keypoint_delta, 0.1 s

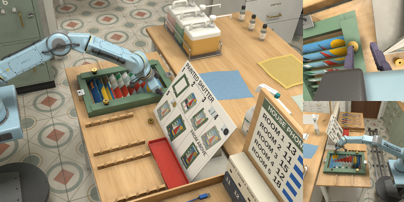R 48 1048 1255, 51 84 16, 30 -1 -95, 37. Base. Camera 1968, 1 67 74, 100 -2 0

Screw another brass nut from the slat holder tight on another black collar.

R502502514499499502499501502 B500500500
